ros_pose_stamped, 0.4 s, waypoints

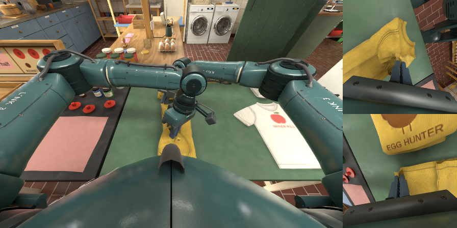R 539 38 50, 6 39 -92, 0 -92 -39, 3. L 316 -8 99, -17 22 -96, -69 67 27, 4. Base. Head 0 50. Camera 106 0 462, 64 0 -77, 0 -100 0
right_pose: {position: {x: 0.5387, y: 0.0383, z: 0.0505}, orientation: {x: -0.980, y: 0.004, z: -0.029, w: 0.197}}
right_gripper: {position: 0.0033}
left_pose: {position: {x: 0.3161, y: -0.0084, z: 0.0985}, orientation: {x: 0.386, y: -0.912, z: -0.134, w: 0.036}}
left_gripper: {position: 0.0037}
base: {forward: 0.0000, left: 0.0000, turn_left: 0.000}
head: {pan: -0.001, tilt: 0.872}

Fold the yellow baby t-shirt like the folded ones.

right_pose: {position: {x: 0.5391, y: 0.0289, z: 0.0453}, orientation: {x: -0.964, y: 0.003, z: -0.023, w: 0.264}}
right_gripper: {position: 0.0045}
left_pose: {position: {x: 0.3157, y: -0.0360, z: 0.0731}, orientation: {x: 0.326, y: -0.926, z: -0.182, w: 0.060}}
left_gripper: {position: 0.0055}
base: {forward: -0.0002, left: -0.0002, turn_left: 0.000}
